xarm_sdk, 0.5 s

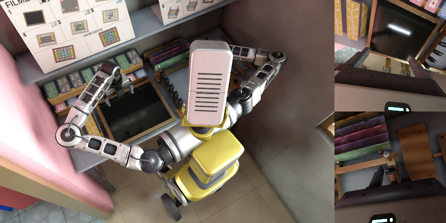R 474 -365 896, 53 -6 -85, -11 -99 0, 38. L 403 167 1053, 0 0 -100, 0 -100 0, 110. Base. Camera -214 311 2049, 39 -25 -89, -56 -83 -1
right.set_servo_cartesian([473.9, -365.5, 896.1, -179.9, -32.0, -6.3])
right.set_gripper_position(296)
left.set_servo_cartesian([403.1, 167.2, 1053.2, 180.0, 0.0, 0.0])
left.set_gripper_position(850)
base.move(0.0, 0.0, 0.0)

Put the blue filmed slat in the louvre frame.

right.set_servo_cartesian([473.9, -365.6, 937.5, -179.9, -32.0, -6.2])
left.set_servo_cartesian([403.2, 167.1, 1053.2, 180.0, 0.0, 0.1])
base.move(0.0, -0.1, 0.0)
